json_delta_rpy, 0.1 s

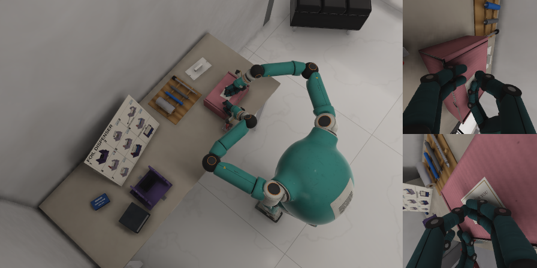R 635 -99 95, 36 58 -73, -39 -62 -68, 0, tips 0 -7 145, 12 2 144, -12 2 146. L 587 -28 107, 79 -15 -59, 58 -10 81, 14, tips 0 18 146, 12 -13 146, -12 -13 146. Base. Camera 128 660 1981, 23 -24 -94, -76 -65 -2

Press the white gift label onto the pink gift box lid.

{"right": {"position": {"x": -0.4, "y": -6.0, "z": 3.0}, "grip": 0.15, "thumb": {"thumb_x": 0.0, "thumb_y": -11.0, "thumb_z": 1.0}, "index": {"index_x": 0.0, "index_y": 10.0, "index_z": 1.0}, "middle": {"middle_x": 0.0, "middle_y": 11.3, "middle_z": 0.1}}, "left": {"position": {"x": -0.8, "y": 0.8, "z": 3.4}, "grip": 0.40, "index": {"index_x": 0.0, "index_y": -3.7, "index_z": -1.0}, "middle": {"middle_x": 0.0, "middle_y": -3.7, "middle_z": -1.0}}}
